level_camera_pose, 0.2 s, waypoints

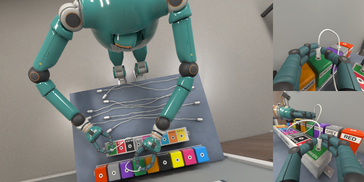R -138 913 -64, 77 0 -63, -63 -14 -77, 7, tips 0 -10 145, 12 13 146, -12 14 147. L 17 854 -143, -49 0 -87, -87 4 49, 7, tips 0 13 144, 12 -9 146, -12 -12 146. Base. Camera 992, 0 97 26, 100 0 0
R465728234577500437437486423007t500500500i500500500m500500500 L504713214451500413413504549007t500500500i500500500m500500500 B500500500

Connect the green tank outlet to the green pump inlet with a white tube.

R465730234577500436437487423000t500518491i500488495m500484494 L504715214451500413413504549000t500485493i500512495m500514495
